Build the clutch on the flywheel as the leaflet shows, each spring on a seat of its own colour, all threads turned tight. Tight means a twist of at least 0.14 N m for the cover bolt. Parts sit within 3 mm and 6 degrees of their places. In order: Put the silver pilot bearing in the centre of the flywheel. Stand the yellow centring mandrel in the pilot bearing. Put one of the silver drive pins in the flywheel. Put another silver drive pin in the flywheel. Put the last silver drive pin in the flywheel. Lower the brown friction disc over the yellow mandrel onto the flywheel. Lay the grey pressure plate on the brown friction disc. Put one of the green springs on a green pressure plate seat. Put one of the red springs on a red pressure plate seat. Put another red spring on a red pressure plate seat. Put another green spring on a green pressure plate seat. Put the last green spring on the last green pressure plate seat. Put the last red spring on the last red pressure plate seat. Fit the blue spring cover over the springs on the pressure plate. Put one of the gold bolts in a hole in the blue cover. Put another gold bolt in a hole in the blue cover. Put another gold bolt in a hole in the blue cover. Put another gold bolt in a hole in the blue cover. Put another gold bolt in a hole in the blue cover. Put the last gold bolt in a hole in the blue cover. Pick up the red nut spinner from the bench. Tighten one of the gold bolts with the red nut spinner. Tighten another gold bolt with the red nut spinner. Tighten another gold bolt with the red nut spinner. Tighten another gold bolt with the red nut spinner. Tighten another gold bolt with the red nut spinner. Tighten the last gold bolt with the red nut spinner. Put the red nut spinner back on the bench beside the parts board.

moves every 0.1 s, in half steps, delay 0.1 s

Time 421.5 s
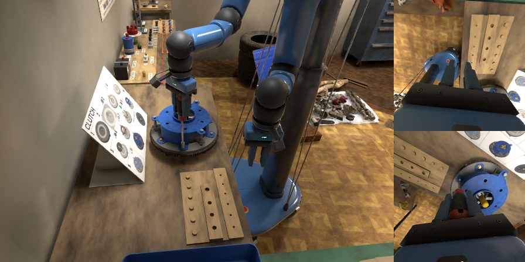C538 R488625436500600500428500569034e528570505 L544635388499600498400499504024e574599460

hold
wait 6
R503498501498550501500
R503498501498600501500
R500498500500614500500
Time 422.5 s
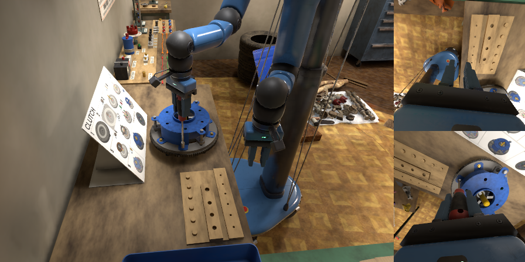C538 R488625436500600500431500573033e528570505 L544635388499600498400499504024e574599460

R499498498500616500500
R500498500500618500500
R500498500500618500500
R500498500500616500500
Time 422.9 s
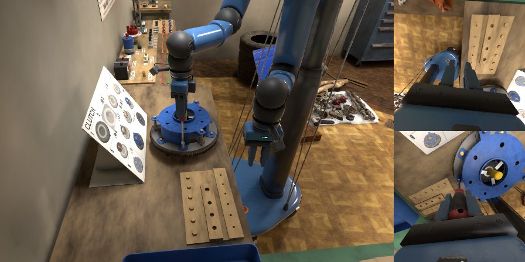C538 R488625436500600500523500597033e528570505 L544635388499600498400499504024e574599460

R500498500500616500500
R500498500501618502500
R500498500501618502500
R500498500501616502500
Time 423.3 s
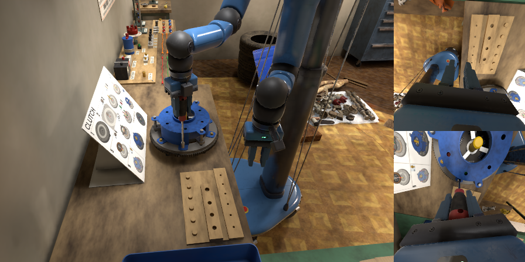C538 R488625436500600500590500543033e528570505 L544635388499600498400499504024e574599460

R498498501500616500500
R499498503500618500500
R501498502501618502500
R501498502501616502500
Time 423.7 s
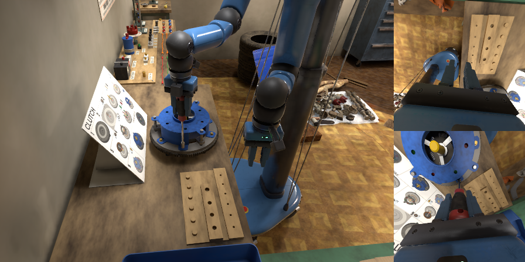C538 R488625436501600500595499468033e528570505 L544635388499600498400499504024e574599460

R501498502501616502500
R500498500500618500500
R498498501500618500500
R498498501500616500500
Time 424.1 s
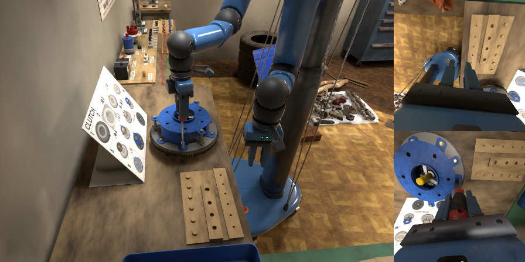C538 R488625436500600500523500403033e528570505 L544635388499600498400499504024e574599460

R501498502500616500500
R501498502500618500500
R500498500500618500500
R500498500502616499500
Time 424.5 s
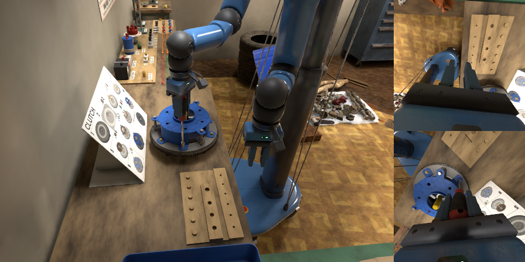C538 R488625436500600499439500421033e528571506 L544635388499600498400499504024e574599460

R500498500500616500500
R503498501500616500500
R503498501500610500510
R500498500500568500500
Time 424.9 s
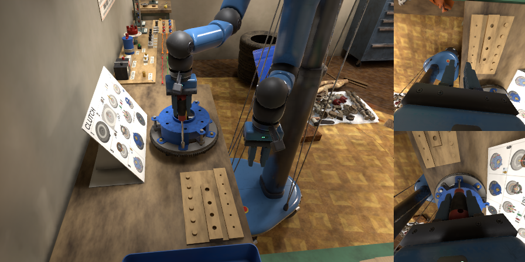C538 R488625436500600500400500497033e528570505 L544635388499600498400499504024e574599460

R500498500500522500500
hold
R503500501500492500500
R500502500500450500500
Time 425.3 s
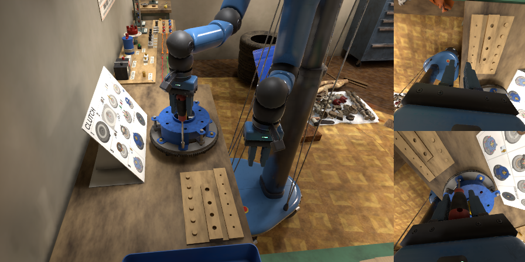C538 R488625436500600500404500527043e528570505 L544635388499600498400499504024e574599460

R500502500500406500500
R500500500500388500500
R501500502500384500500
R500498500500384500500
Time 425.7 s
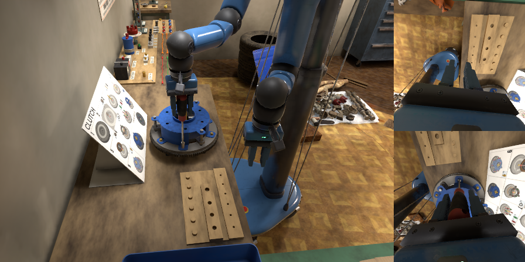C538 R488625436500600500405500469043e528570505 L544635388499600498400499504024e574599460

R500498500500384500500
R500500500500382500500
R501500502500382500500
R500500500500384500500
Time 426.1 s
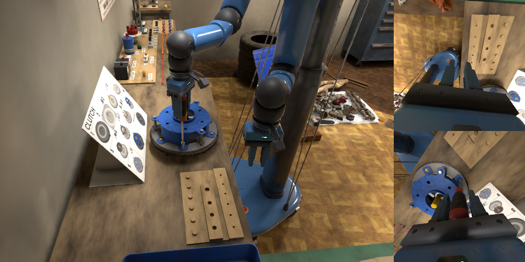C538 R488625436500600500464500407043e528570505 L544635388499600498400499504024e574599460

R500500500500384500500
R500498500501384502500
R500498500501382502500
R502500499500382500500
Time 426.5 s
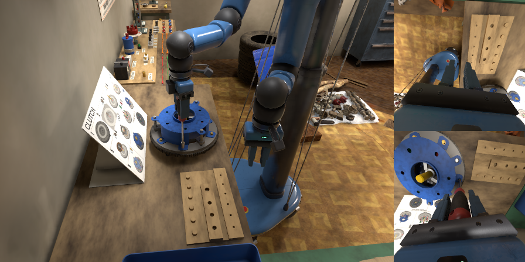C538 R488625436500600500550500413043e528570505 L544635388499600498400499504024e574599460

R500500500500384500500
R501500502500384500500
R501500502500382500500
R500498500500382500500
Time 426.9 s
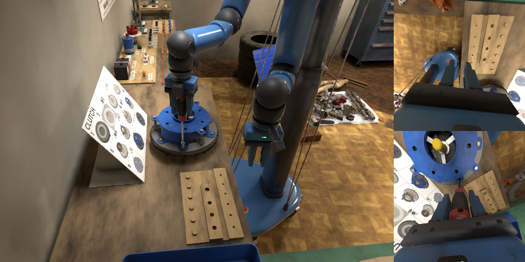C538 R488625436500600500599500484043e528570505 L544635388499600498400499504024e574599460

R500498500500384500500
R500500500501384502500
R500500500501384502500
R500500500500384500500
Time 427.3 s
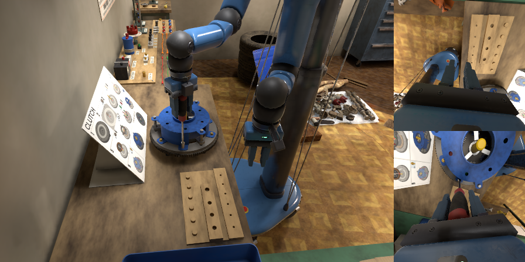C538 R488625436500600500574500567043e528570505 L544635388499600498400499504024e574599460

R500498500500382500500
R500498500500382500500
R500500500500382500500
R501500502500384500500
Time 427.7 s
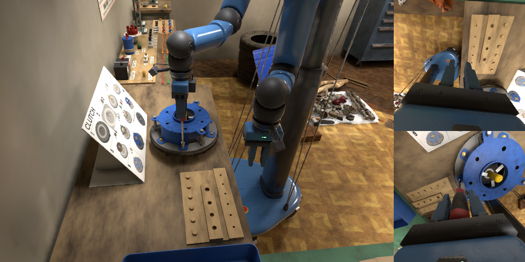C538 R488625436500600500494500600043e528570505 L544635388499600498400499504024e574599460

R501500502500392500460
R500500500500432500460
R500500500500476500460
R500498500500496500465
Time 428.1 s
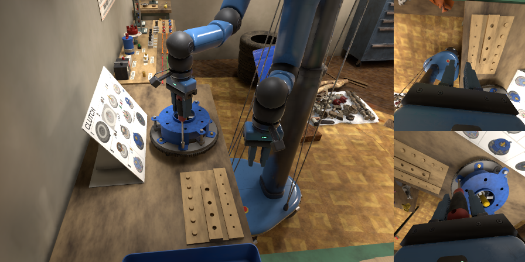C538 R488625436500600500429500570035e528570505 L544635388499600498400499504024e574599460

hold
hold
R502498499500550500500
R502498499500600500500
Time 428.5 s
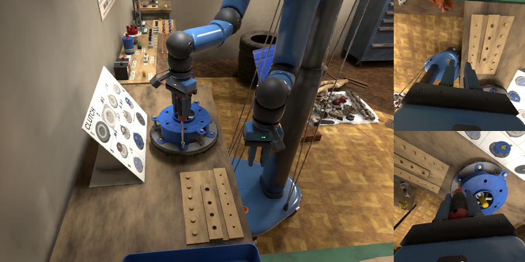C538 R488625436500600500431500572033e528570505 L544635388499600498400499504024e574599460

R500498500498616501500
R500498500498616501500
R500498500500618500500
R499498498500618500500
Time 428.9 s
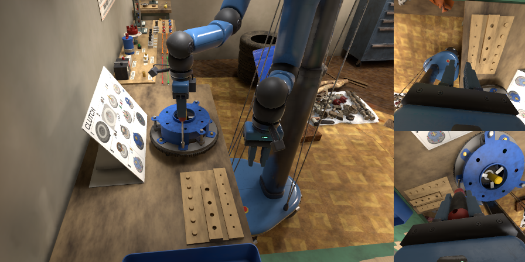C538 R488625436500600500512500599033e528570505 L544635388499600498400499504024e574599460

R500498500500616500500
R500498500499616503500
R500498500501618502500
R498498501500618500500
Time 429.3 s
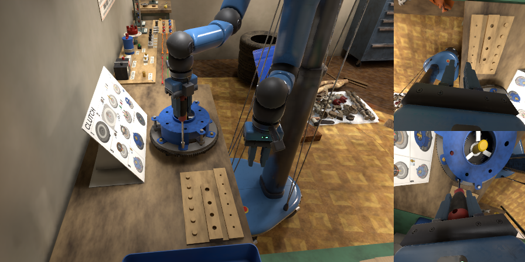C538 R488625436500600500585500553033e528570505 L544635388499600498400499504024e574599460

R498498501500616500500
R500498500501616502500
R500498500501618502500
R501498502501618502500
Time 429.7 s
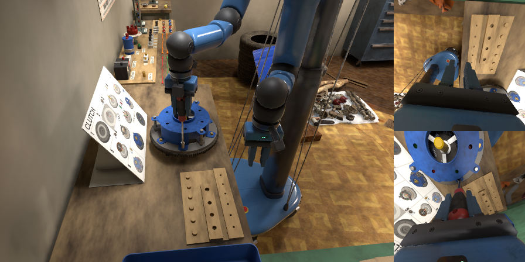C538 R488625436500600500595500468033e528570505 L544635388499600498400499504024e574599460

R499498503501616502500
R499498503500616500500
R498498501500618500500
R500498500501618502500
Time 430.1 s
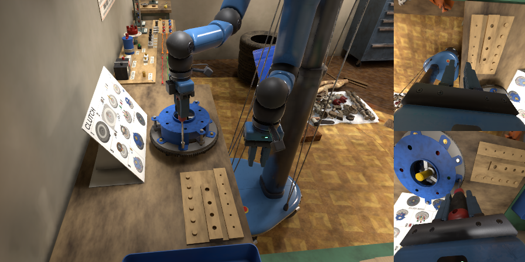C538 R488625436500600499534499406033e528570505 L544635388499600498400499504024e574599460

R500500500501616502500
R501500502500616500500
R501500502500618500500
R500500500500618500500
